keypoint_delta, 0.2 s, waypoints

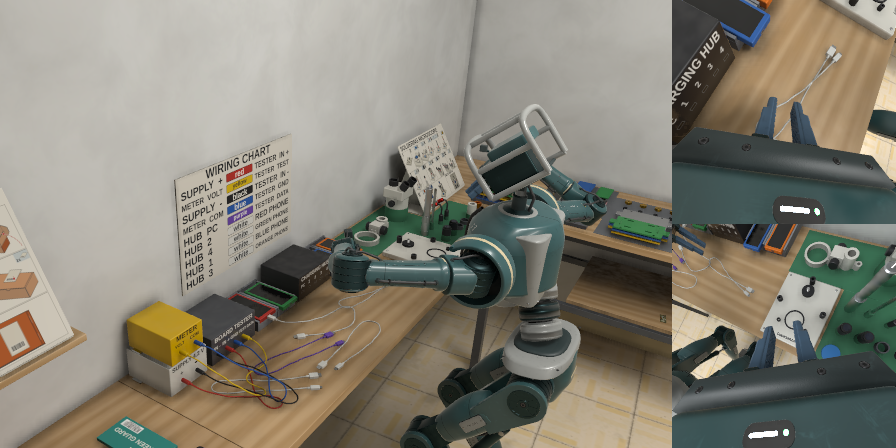R 491 828 2045, -67 74 -5, -7 0 100, 26. L 98 995 1747, 19 75 63, 96 0 -29, 21. Base. Camera 1087, 2 43 90, 100 -4 0

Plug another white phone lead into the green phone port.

R500500500 L520499539535500473544500492 B500500500
